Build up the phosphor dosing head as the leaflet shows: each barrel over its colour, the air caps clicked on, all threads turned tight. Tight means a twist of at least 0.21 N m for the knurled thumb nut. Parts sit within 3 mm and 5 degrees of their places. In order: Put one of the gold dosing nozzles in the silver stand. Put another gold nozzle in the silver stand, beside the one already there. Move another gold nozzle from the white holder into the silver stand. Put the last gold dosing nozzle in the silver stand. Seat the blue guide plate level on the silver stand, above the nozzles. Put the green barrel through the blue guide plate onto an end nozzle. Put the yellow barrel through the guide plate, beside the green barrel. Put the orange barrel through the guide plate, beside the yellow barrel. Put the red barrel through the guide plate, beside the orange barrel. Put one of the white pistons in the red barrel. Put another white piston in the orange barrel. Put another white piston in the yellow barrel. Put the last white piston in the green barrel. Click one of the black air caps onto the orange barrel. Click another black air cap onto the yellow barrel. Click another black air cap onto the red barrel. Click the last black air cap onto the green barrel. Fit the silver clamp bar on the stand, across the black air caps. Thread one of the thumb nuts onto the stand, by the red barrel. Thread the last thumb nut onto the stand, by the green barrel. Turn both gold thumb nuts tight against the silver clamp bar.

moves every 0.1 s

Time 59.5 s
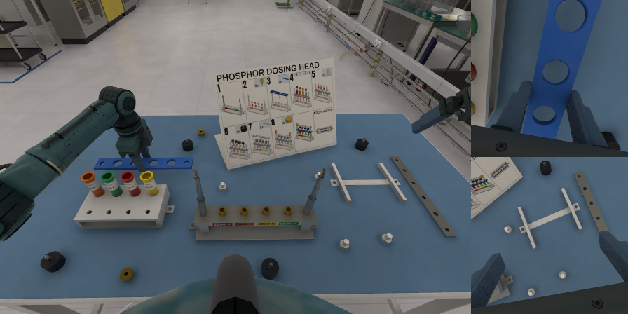C545 R600567336509587549598500482110e633549251 L434625370500600500499500600042e407575300 E500545

L545473483
L545473483
L546473483
L546472483e511492510
L545472482e508482513
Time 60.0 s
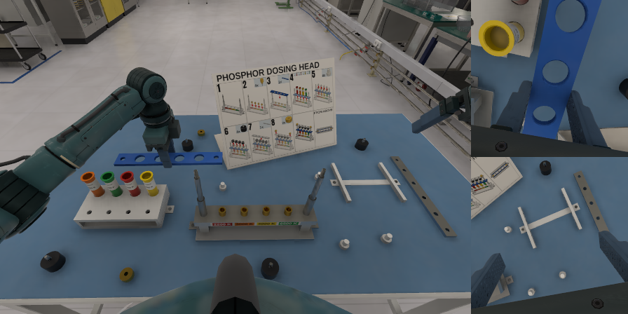C545 R600567336509587549598500482110e633549251 L457610361500600500499500600042e412574303 E500545

L544472482e507475515
L545473482e510471516
L545473483e513468517
L545473483e515465516
L545472483e518463515
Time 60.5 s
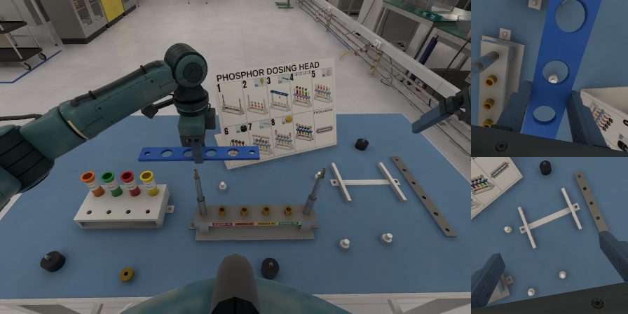C545 R600567336509587549598500482110e633549251 L478598353500600500499500600042e418559311 E500545

L544472483e523467513
L544473483e528473511
L540475484e528473509
L535479486e526480506
L525484490e519490503
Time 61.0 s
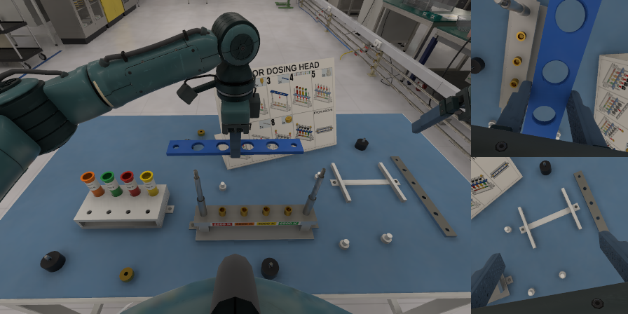C545 R600567336509587549598500482110e633549251 L501584343499600500499499600042e431545317 E500545

L516489494499500499500e513493502
L508495498e507496501
hold
hold
hold
